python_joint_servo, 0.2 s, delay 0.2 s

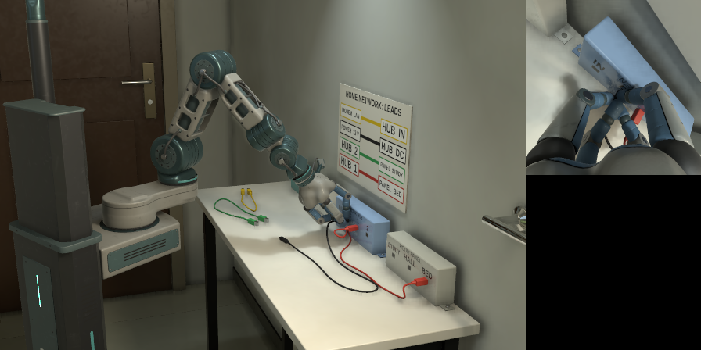R joints 5 70 20 125 -25 5 56, 470 -394 50, 52 -33 -79, -53 -85 0, 6, tips 0 -13 158, 21 0 154, 0 13 158, 9 0 142. Torso joints 539. Base. Camera -942 -1349 666, 72 63 -28, 66 -75 0
arm.servo_j([0.085, 1.229, 0.352, 2.179, -0.435, 0.085, 0.972])
arm.gripper.move(0.006)
arm.move_thumb(0.000, -0.013, 0.158)
arm.move_index(0.021, 0.000, 0.154)
arm.move_middle(0.000, 0.013, 0.158)
arm.move_ring(0.009, 0.000, 0.142)
torso.move(0.539)
base.move(0.000, 0.000, 0.000)

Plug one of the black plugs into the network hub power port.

arm.servo_j([0.084, 1.252, 0.331, 2.218, -0.444, 0.081, 0.939])
arm.gripper.move(0.000)
arm.move_thumb(0.000, 0.016, 0.138)
arm.move_index(0.045, 0.000, 0.161)
arm.move_middle(0.000, -0.008, 0.145)
arm.move_ring(-0.003, 0.000, 0.151)
base.move(0.001, 0.000, 0.001)
